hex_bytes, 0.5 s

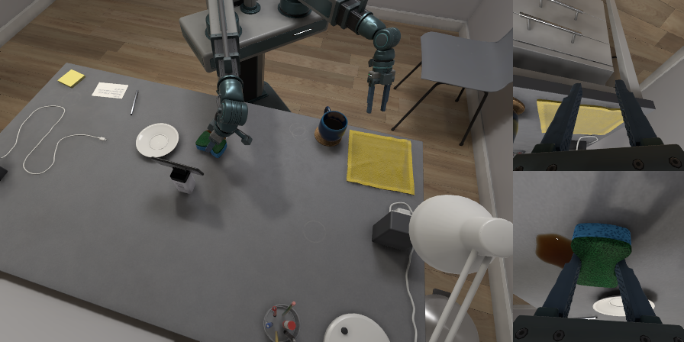R -151 773 538, -38 90 20, -47 0 -88, 43. L 454 764 692, 9 87 -49, 98 0 18, 45. Camera 796, 0 87 49, 100 0 0

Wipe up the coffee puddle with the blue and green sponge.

7FE47E81980A83C8067E27FF7FF800800800801708
